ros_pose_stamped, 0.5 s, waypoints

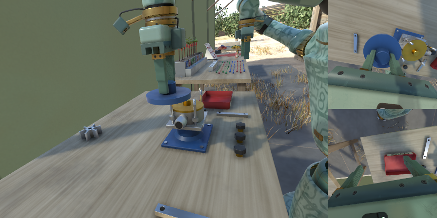R 399 -244 213, 0 0 -100, 0 100 0, 110. L 628 320 219, 0 -1 -100, -9 -100 1, 38. Base. Camera 517 686 309, 30 -88 -36, -95 -28 -11
right_pose: {position: {x: 0.3992, y: -0.2437, z: 0.2135}, orientation: {x: 0.000, y: -1.000, z: 0.000, w: 0.001}}
right_gripper: {position: 0.1100}
left_pose: {position: {x: 0.6284, y: 0.3205, z: 0.2190}, orientation: {x: 0.999, y: -0.043, z: 0.001, w: 0.005}}
left_gripper: {position: 0.0376}
base: {forward: 0.0000, left: 0.0000, turn_left: 0.000}

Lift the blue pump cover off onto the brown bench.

right_pose: {position: {x: 0.3989, y: -0.2437, z: 0.2136}, orientation: {x: 0.000, y: -1.000, z: 0.000, w: 0.001}}
left_pose: {position: {x: 0.6333, y: 0.3661, z: 0.1121}, orientation: {x: 0.999, y: -0.043, z: 0.002, w: -0.001}}
left_gripper: {position: 0.0273}
